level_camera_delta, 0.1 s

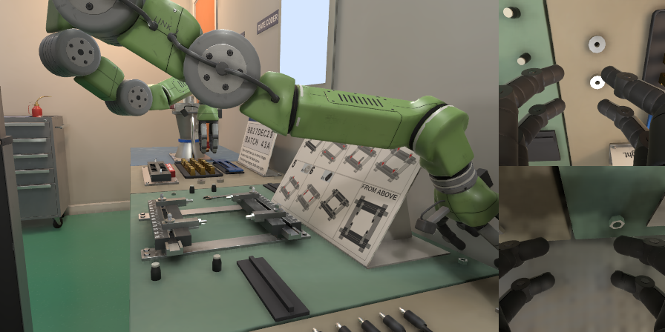R 403 232 524, 56 81 17, -28 0 96, 54, tips 18 -35 135, 18 35 134, -18 35 135, -18 -34 134. L -141 144 1142, 0 100 0, -25 0 97, 33, tips 18 25 147, 18 -24 147, -18 -24 146, -18 25 147. Base. Camera 273, 0 18 98, 100 -1 0

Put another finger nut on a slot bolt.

R504507501500500500501t500500500i500500500m500500499r500500500 L500500500500500500501t500500500i500499500m500500501r500499500 B500500500
